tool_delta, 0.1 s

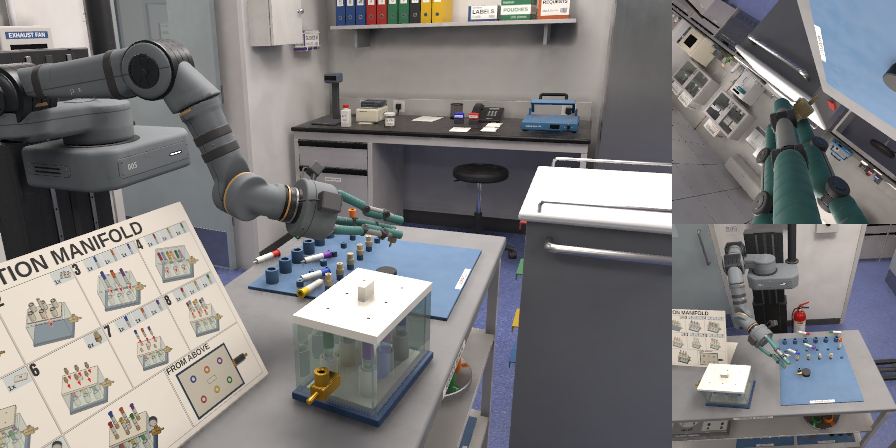R 98 349 1029, 88 33 33, -32 94 -8, 15. Base. Camera 509, -1 31 95, 100 3 0

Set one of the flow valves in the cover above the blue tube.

R529496487511515504485 B500500500
